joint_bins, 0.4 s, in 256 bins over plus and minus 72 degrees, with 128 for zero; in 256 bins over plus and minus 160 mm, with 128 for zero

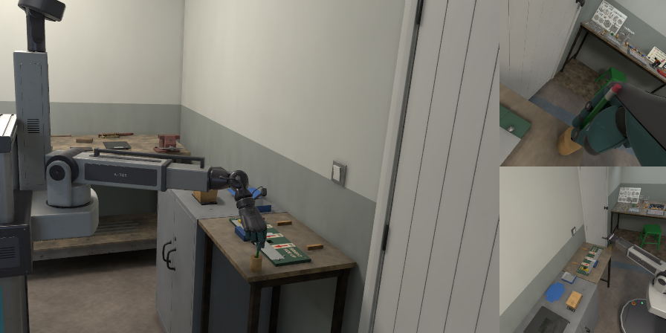R joints 28 90 126 -30 -67 71, 634 -388 92, 16 2 -99, 2 -100 -1, 0, tips 16 38 122, 23 51 120, 7 56 123, -8 28 64, -17 31 56. Torso joints 688. Base. Camera -11 -1730 739, 39 89 -24, 92 -38 7

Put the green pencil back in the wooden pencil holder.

128 128 128 128 128 128 15 128 125 128 128 130 129 128 131 128 128 128 127 128 128 128 128 128 128 128
